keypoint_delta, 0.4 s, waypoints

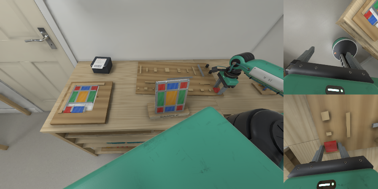R 484 521 451, 1 100 0, 3 0 100, 50. L -510 275 29, 0 100 0, 88 0 47, 110. Base. Head -28 52. Camera 549, 0 79 62, 100 0 0

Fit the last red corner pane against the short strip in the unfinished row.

R500500500501499519499499483 L500500500500500500500500500 B500500500
